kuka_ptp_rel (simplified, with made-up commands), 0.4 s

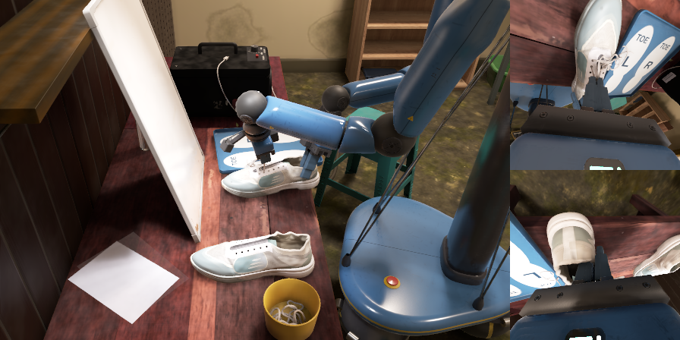R joints -39 -5 95 9 -64 3, 384 72 57, 24 38 -89, -58 79 18, 9. L joints 0 10 89 25 -101 -144, 488 120 122, -5 -42 -91, 53 -78 34, 1. Torso joints 497. Base. Camera 239 1090 825, 22 -77 -60, -96 -28 1

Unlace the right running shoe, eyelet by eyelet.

R: PTP_REL {A1 -0.05, A2 -0.03, A3 0.07, A4 -0.05, A5 -0.02, A6 0.06}
R: GRIP(0.0)
L: PTP_REL {A1 -0.03, A2 0.11, A3 15.93, A4 -4.20, A5 -10.02, A6 3.73}
L: GRIP(0.3)
